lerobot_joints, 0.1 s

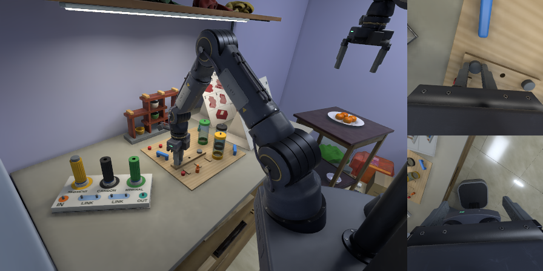R joints -40 26 -10 62 -13 102 29, 441 -64 486, 0 0 -100, 0 -100 0, 110. L joints 36 40 -18 94 -2 33 23, 350 534 37, 0 -1 -100, 94 -34 0, 24. Torso joints 573. Base. Camera -374 374 603, 86 7 -50, 13 -99 8
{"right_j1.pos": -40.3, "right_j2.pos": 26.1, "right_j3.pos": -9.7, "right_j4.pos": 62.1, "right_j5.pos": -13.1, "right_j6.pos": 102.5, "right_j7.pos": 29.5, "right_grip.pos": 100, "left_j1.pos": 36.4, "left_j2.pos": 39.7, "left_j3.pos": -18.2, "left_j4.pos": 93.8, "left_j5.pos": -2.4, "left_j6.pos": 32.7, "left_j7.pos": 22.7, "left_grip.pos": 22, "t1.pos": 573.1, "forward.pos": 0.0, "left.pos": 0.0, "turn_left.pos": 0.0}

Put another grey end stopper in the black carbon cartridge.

{"right_j1.pos": -40.3, "right_j2.pos": 26.0, "right_j3.pos": -9.7, "right_j4.pos": 62.1, "right_j5.pos": -13.1, "right_j6.pos": 102.5, "right_j7.pos": 29.5, "right_grip.pos": 100, "left_j1.pos": 36.1, "left_j2.pos": 38.9, "left_j3.pos": -18.4, "left_j4.pos": 94.3, "left_j5.pos": -2.5, "left_j6.pos": 33.1, "left_j7.pos": 22.8, "left_grip.pos": 14, "t1.pos": 573.1, "forward.pos": 0.0, "left.pos": 0.0, "turn_left.pos": 0.0}
